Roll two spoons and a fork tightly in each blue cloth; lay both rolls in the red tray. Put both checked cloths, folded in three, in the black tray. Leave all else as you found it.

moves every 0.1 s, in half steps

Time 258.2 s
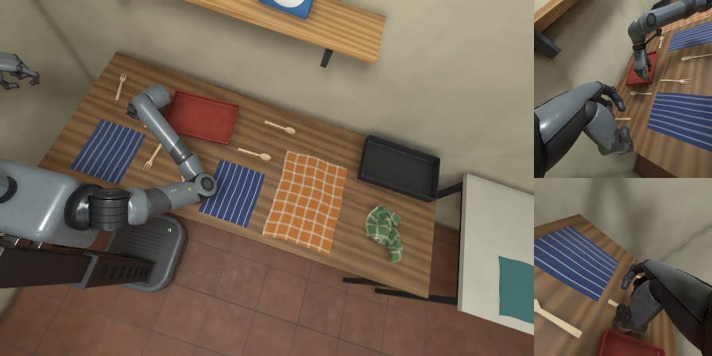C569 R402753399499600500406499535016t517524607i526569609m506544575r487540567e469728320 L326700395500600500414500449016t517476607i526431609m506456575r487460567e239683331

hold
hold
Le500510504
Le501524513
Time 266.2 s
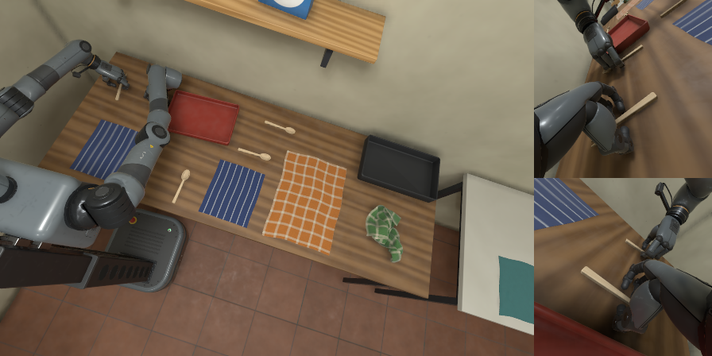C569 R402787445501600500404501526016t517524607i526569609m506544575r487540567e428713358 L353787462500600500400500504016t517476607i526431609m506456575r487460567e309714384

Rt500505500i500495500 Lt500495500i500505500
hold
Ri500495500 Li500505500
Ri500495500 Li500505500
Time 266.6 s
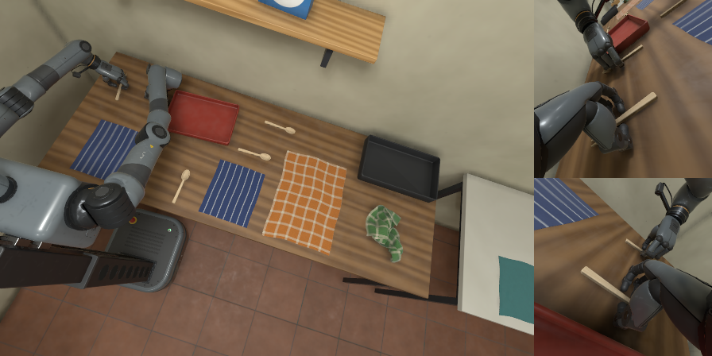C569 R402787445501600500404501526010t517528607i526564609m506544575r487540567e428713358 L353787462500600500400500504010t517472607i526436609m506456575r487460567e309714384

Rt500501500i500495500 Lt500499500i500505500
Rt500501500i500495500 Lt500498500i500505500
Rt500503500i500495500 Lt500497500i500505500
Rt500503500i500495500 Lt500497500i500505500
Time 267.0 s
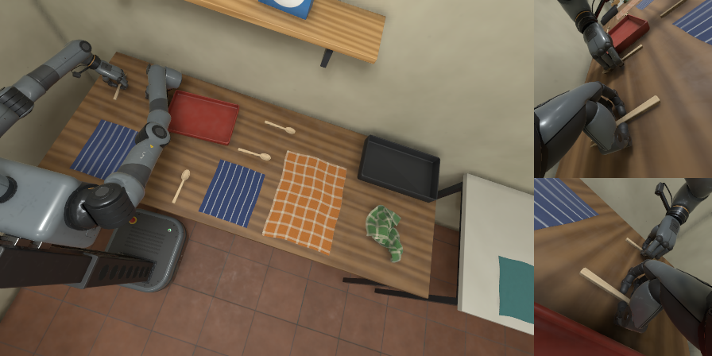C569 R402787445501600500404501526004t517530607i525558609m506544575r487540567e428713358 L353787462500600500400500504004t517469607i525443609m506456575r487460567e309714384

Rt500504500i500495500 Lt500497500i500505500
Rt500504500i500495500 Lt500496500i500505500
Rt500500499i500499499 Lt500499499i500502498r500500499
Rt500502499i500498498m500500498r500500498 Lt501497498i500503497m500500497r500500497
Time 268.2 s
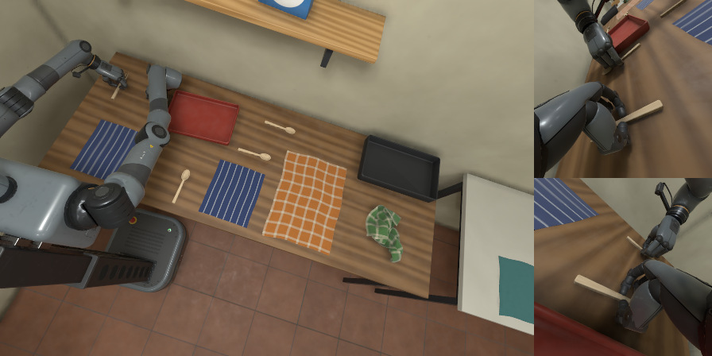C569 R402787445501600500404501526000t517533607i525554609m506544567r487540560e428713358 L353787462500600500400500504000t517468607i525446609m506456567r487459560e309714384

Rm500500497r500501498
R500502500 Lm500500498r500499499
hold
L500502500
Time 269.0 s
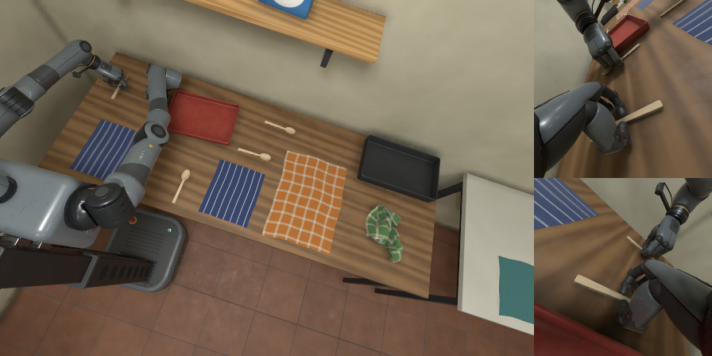C569 R402787445501600500404501526000t517533607i525554609m506544565r487541558e427712358 L353787462500600500400500504000t517468607i525446609m506456565r487458558e309714384

R500490500 L500488500
R499484498 L499484498
R501480497 L499482498
R502480499 L501480497
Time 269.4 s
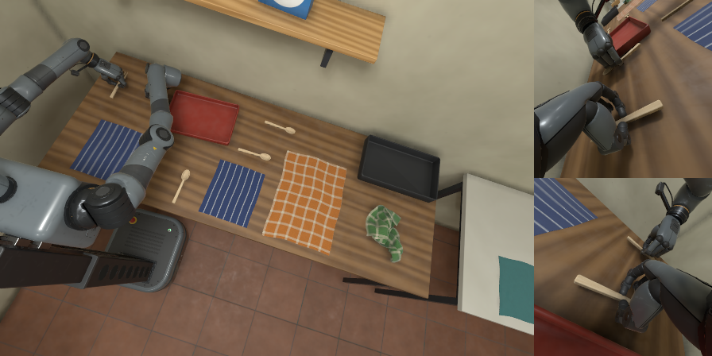C569 R402784445501600500404501526000t517533607i525554609m506544565r487541558e431714356 L353783462500600500400500504000t517468607i525446609m506456565r487458558e306714384

R500480500 L502480499
R500476500 L500476500
R500470500 L500470500
R500462500 L499462498e477488505
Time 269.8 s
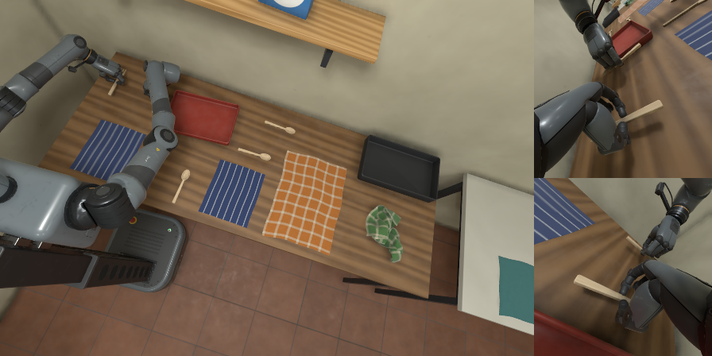C569 R402778445501600500404501526000t517533607i525554609m506544565r487541558e434715356 L354778462500600500400500504000t517468607i525446609m506456565r487458558e303714384

R502460499 L499460498
R499464498 L499464498
R499472498 L499472498
R500480500 L498480501
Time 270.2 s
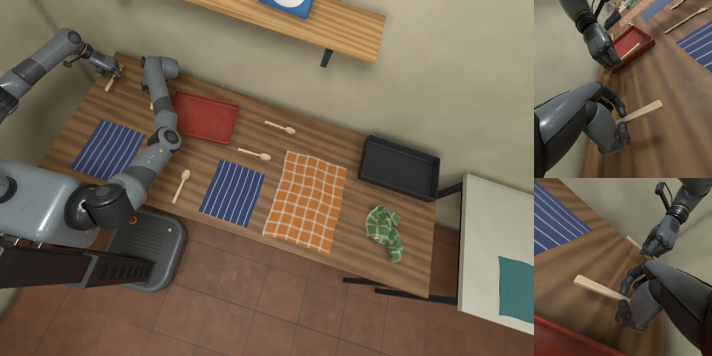C569 R402771445501600500404501526000t517533607i525554609m506544565r487541558e437714355 L353771462500600500400500504000t517468607i525446609m506456565r487458558e299711384

R500488500 L500488500
R500492500 L502494499
hold
hold
hold
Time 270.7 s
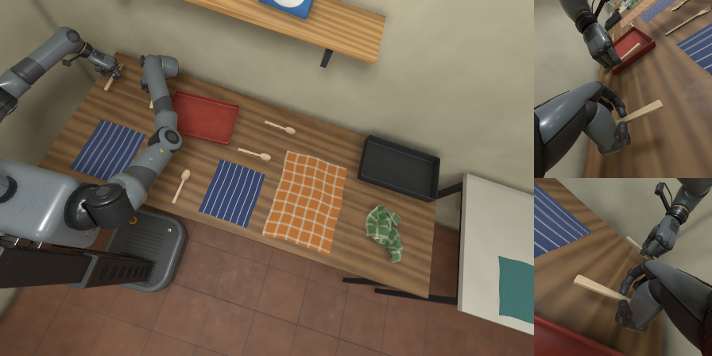C569 R402770445501600500404501526000t517533607i525554609m506544565r487541558e438714355 L353770462500600500400500504000t517468607i525446609m506456565r487458558e298711384

B496500500
B485500500
B470500500
B457500500
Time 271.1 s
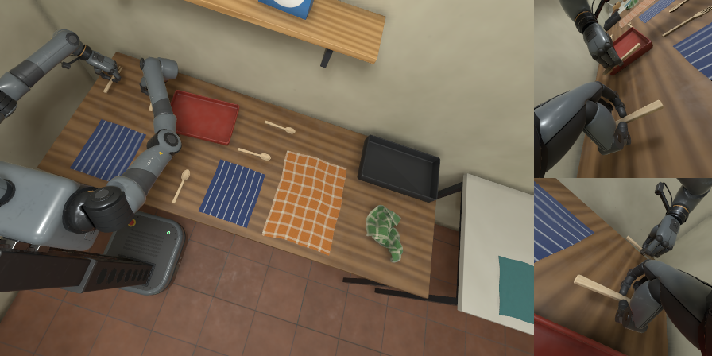C569 R401771442501600499404501526000t517533607i525554609m506544565r487541558e437714349 L353771459500600499400500504000t517468607i525446609m506456565r487458558e297711378

B448500500
B443500500
B445500500
B452500500
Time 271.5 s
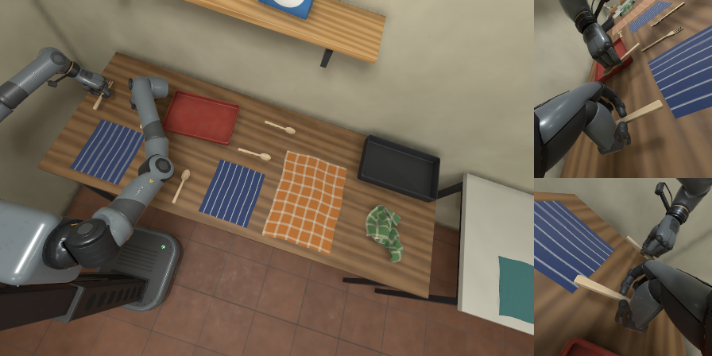C569 R395769415501600500403501526000t517533607i525554609m506544565r487541558e432715325 L346769432500600501400500504000t517468607i525446609m506456565r487458558e289711355

B463500500
B478500500
hold
hold
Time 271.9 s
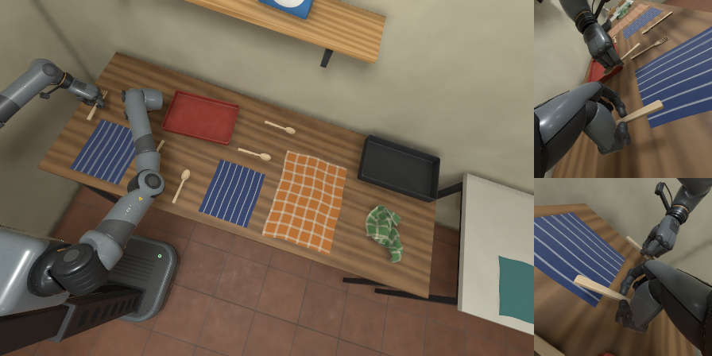C569 R392770405501600500404501526000t517533607i525554609m506544565r487541558e428714316 L344769422500600500400500504000t517468607i525446609m506456565r487458558e289711345

hold
hold
hold
hold
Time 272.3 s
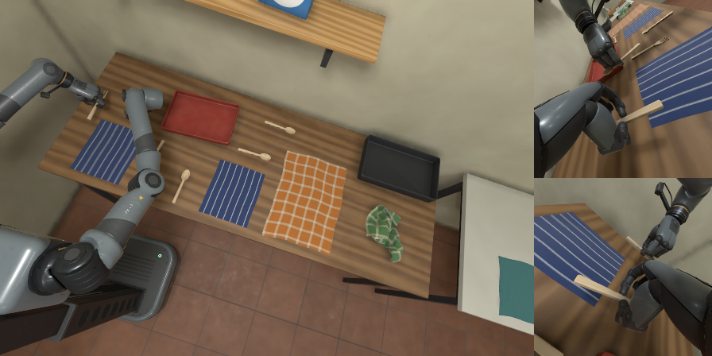C569 R392769406501600500404501526000t517533607i525554609m506544565r487541558e428714316 L344769423500600500400500504000t517468607i525446609m506456565r487458558e289711345

hold
R497502499500506500500 L497500499500498500500
R492500495500516500500 L493498497500494500500
R486500490500524500500 L488496496500490500500
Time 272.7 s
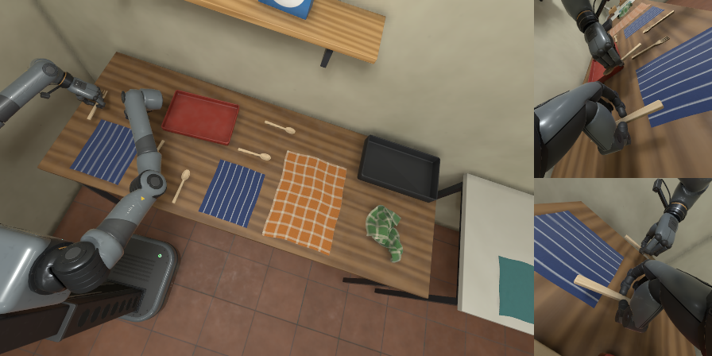C569 R392770406501600500405501531000t517533607i525554609m506544565r487541558e430716315 L343770423500600500400500502000t517468607i525446609m506456565r487458558e287711345

R484500489500530500500 L483496496500486500500
R484502489500532500500 L483496496500484500500
R481502488500534500500 L485498498500486500500
R481502488500534500500 L485498498500486500500
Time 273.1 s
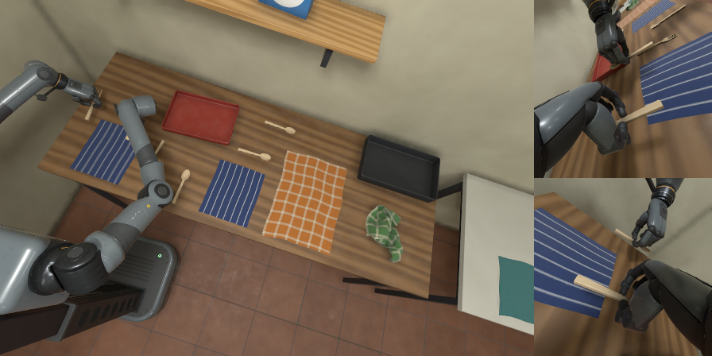C569 R388770404501600499415501553000t517533607i525554609m506544565r487541558e435723309 L340769422500600500400500492000t517468607i525446609m506456565r487458558e281713342

R482502490501534502500 L483496496500486500500
R482502490501532502500 L483498496500486500500
R481502488500532500500 L483496496500486500500
R481502488500534500500 L485498495500486500500
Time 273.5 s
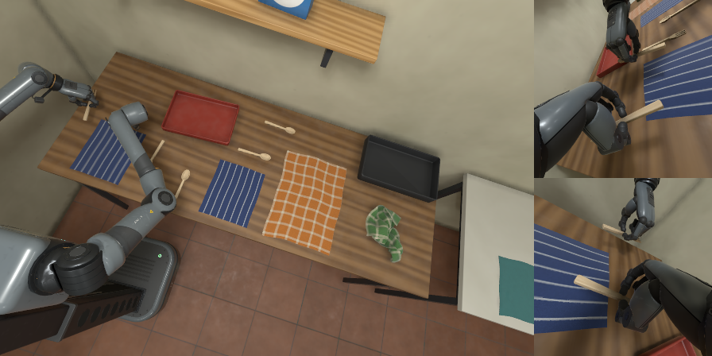C569 R384771401501600500430501572000t517533607i525554609m506544565r487541558e436728304 L336768421500600500402500481000t517468607i525446609m506456565r487458558e275714340

R481502488500534500500 L486496497500486500500
R482502490500532500500 L485498495499486498500
R482502490500532500500 L483496496499486498500
R482500490500534500500 L483498496500486500500
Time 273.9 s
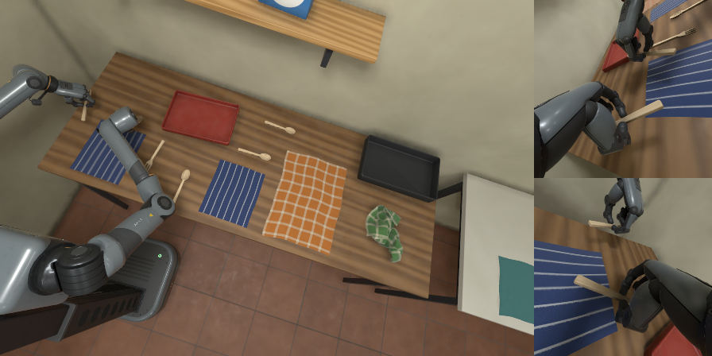C569 R381771400500600499448501585000t517533607i525554609m506544565r487541558e434733300 L334768421501600500404501472000t517468607i525446609m506456565r487458558e270715337

R481500488500534500500 L485496498500484500500
R484502489500534500500 L483498496500484500500
R483504487500534500500 L483498496500486500500
R482504490500532500500 L486498497500486500500
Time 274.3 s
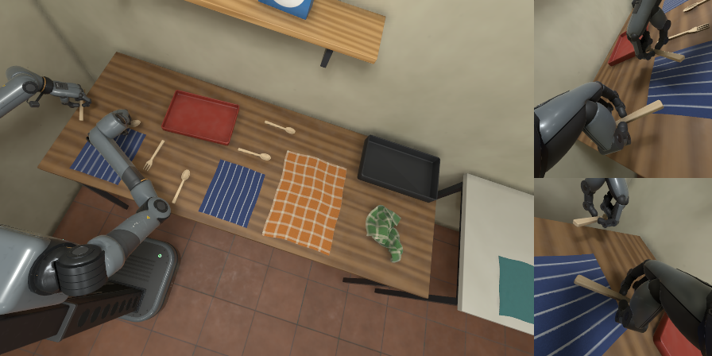C569 R377771397500600500471501596000t517533607i525554609m506544565r487541558e429737298 L330767420500600500408501461000t517468607i525446609m506456565r487458558e266715334

R482504490500532500500 L486498497500486500500
R482502490500534500500e477508498 L483496496500486500500
R481502488500534500500e486502504 L483498496500486500500
R481502488500532500500e492494510 L483496496500486500500
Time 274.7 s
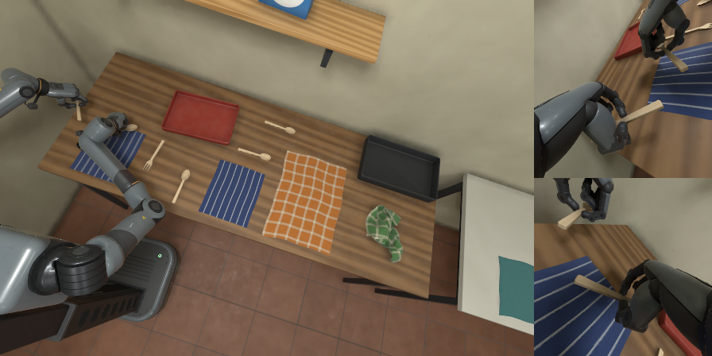C569 R372772395500600500499500600000t517533607i525554609m506544565r487541558e425739298 L326767419500600500413501451000t517468607i525446609m506456565r487458558e262715331

R482502490500532500500e492490514 L483498496498486501500
R485502491500534500500e492488517 L486496497500486500500
R485504491500534500500e490486518 L485498498500486500500e482492490
R485502491500532500500e486486518 L483498496500486500500
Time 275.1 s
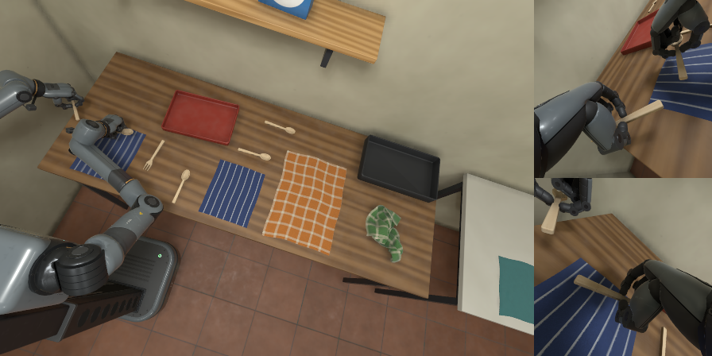C569 R369772393500600500523500597000t517533607i525554609m506544565r487541558e423737301 L323766419500600500419500442000t517468607i525446609m506456565r487458558e258715329

R486504492500532500500e475492513 L483496496500486500500
R489506493500534500500e468500508 L485498495500486500500
R489510493499532498500 L485498498500486500500
R486528492499518498500 L486498497500486500500
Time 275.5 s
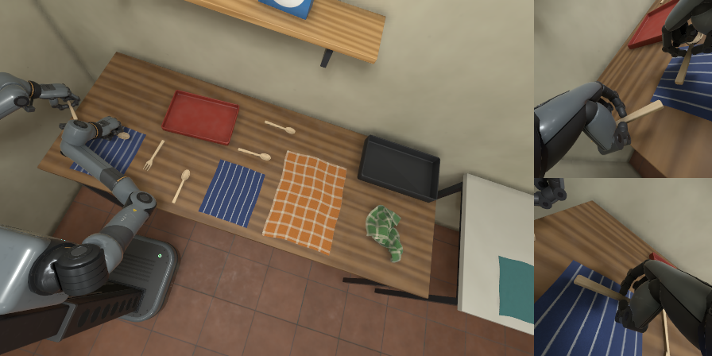C569 R366774391500600500546500589000t517533607i525554609m506544565r487541558e417736303 L319766418500600500425500433000t517468607i525446609m506456565r487458558e255714326

R486544492500506500500 L489496497500488500500
R494544494 L493498497498492501500
R498532497 L494498499
R500522500 L497500499500498500500
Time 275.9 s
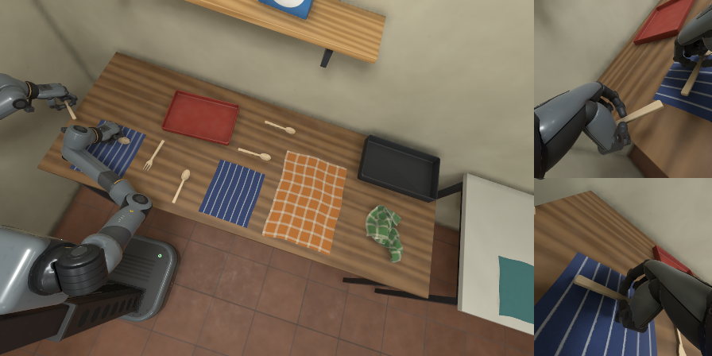C569 R364782390500600500549500587000t517533607i525554609m506544565r487541558e414738302 L318765418500600500430500429000t517468607i525446609m506456565r487458558e254714325

R500518500
R500514500
R500512500
R500508500
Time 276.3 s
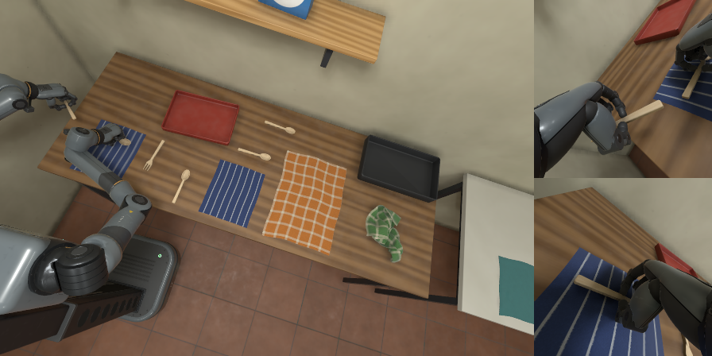C569 R364786390500600500549500587000t517533607i525554609m506544565r487541558e413739301 L317765418500600500430500428000t517468607i525446609m506456565r487458558e253714325

R500504500
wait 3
Rt501502499i500498499
R502500499t500501500i500499500
Rt500499500i500501500
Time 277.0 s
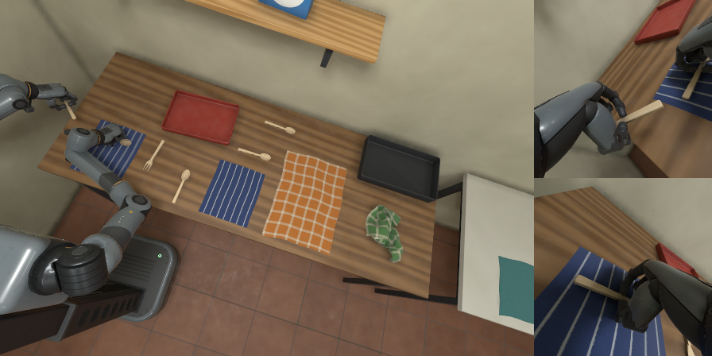C569 R364786390500600500549500587001t517532607i525555609m506544565r487541558e413739301 L317765418500600500430500428000t517468607i525446609m506456565r487458558e253714325

Rt500498500i500502500
Rt500497500i500503500
Rt500497500i500503500
Rt500492501i501510500m500500504r500499503
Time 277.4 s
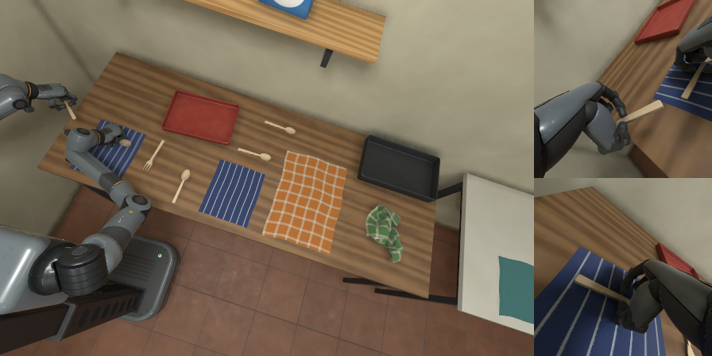C569 R364786390500600500549500587006t517529607i525558609m506544565r487541558e413739301 L317765418500600500430500428000t517468607i525446609m506456565r487458558e253714325

Rt500492500i501512500m500500506r500499505
Rt501495500m500499507r500499506
Rm500500506r500500505
Rt500501500i500501500r500500504
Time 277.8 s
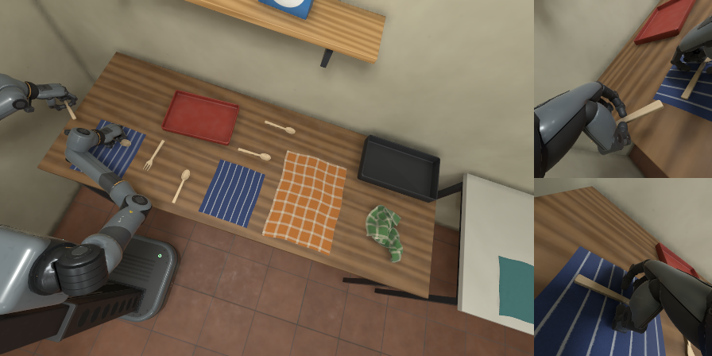C569 R364786390500600500549500587017t517523607i526569609m506543572r487540564e413739301 L317765418500600500430500428000t517468607i525446609m506456565r487458558e253714325

hold
Rm500500501
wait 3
R499482498
R499460498
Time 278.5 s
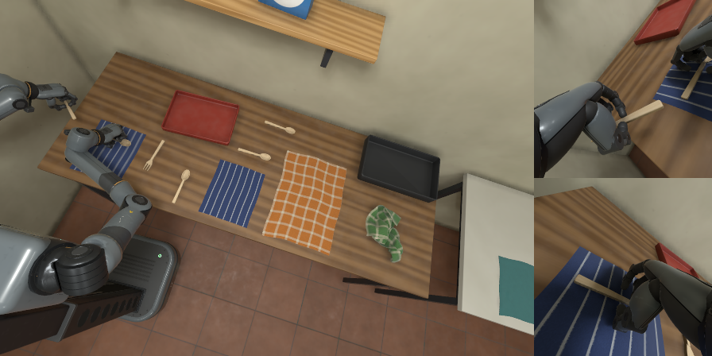C569 R364785390500600500549500587016t517524607i526569609m506544575r487540567e414739301 L317765418500600500430500428000t517468607i525446609m506456565r487458558e253714325

R505438497e514488510
R513428494500498500500e522486510
R522440486500490500500e543490504
R533460477500480500500e559498492
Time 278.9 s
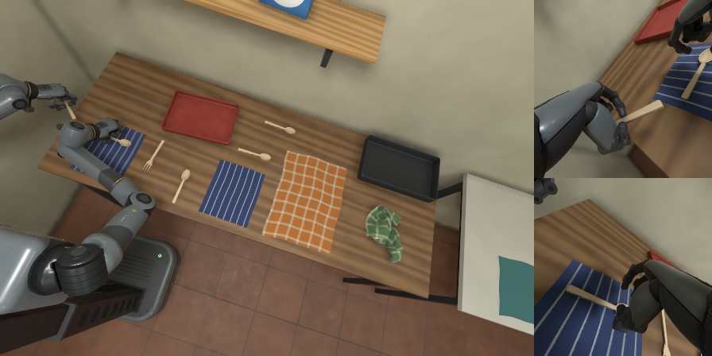C569 R366772389500600500546500589016t517524607i526569609m506544575r487540567e419736302 L317765418500600500430500428000t517468607i525446609m506456565r487458558e254714325

R544478473500474500500e568504477
R549490469500470500500
R552496466500468500500
R553498465499466498500 L500500500
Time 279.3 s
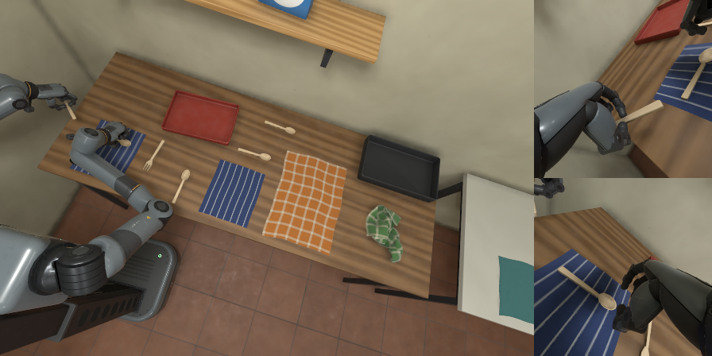C569 R376769382500600500526500597016t517524607i526569609m506544575r487540567e434738295 L317765418500600500430500428000t517468607i525446609m506456565r487458558e253714325

R556498465499468498500
R556498465500468500500
R555500464498468501500
R555500464498468501500e569478448
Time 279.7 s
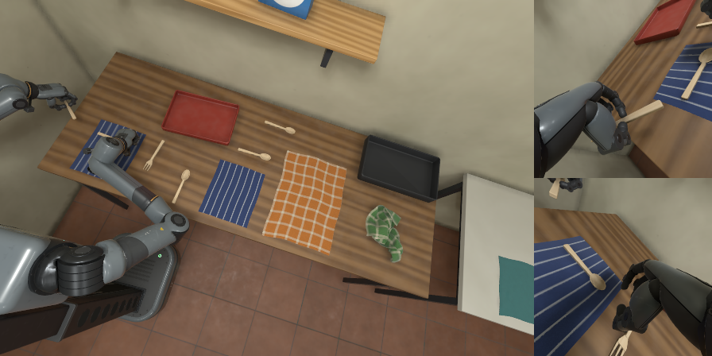C569 R388768374500600500501500600016t517524607i526569609m506544575r487540567e449736284 L317765418500600500430500428000t517468607i525446609m506456565r487458558e254714325

R555500464500468500500e567470449
R556498465500468500500 Lt502495498i500503499r500500499
R556500465500468500500
R556500465500468500500
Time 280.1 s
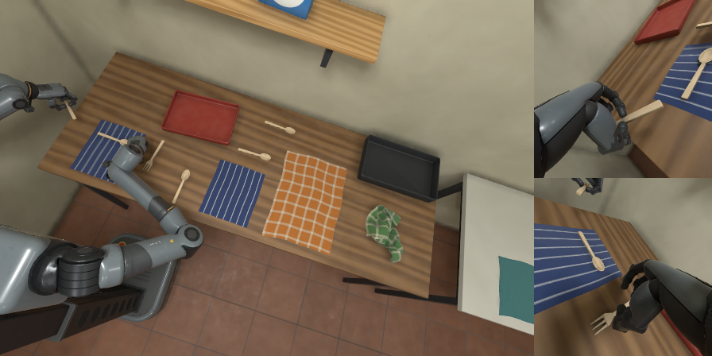C569 R400768366500600500477500597016t517524607i526569609m506544575r487540567e463729272 L317765418500600500430500428000t518467607i525445609m506456565r487458558e254714325

R555498464500468500500
R555498464497468499500
R555500464497468499500
R556500465500468500500
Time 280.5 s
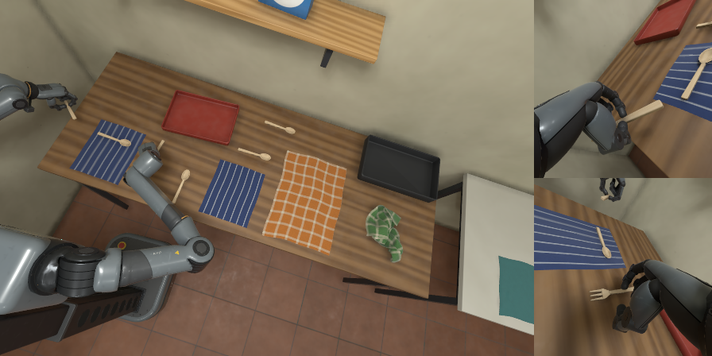C569 R412768358500600500455500589016t517524607i526569609m506544575r487540567e473718262 L317765418500600500430500428000t518467607i525445610m506456565r487458558e254714325

R554500466500468500500
R556500465498468501500
R555500464498466501500 Lt500497499i500505498
R555500464499466498500
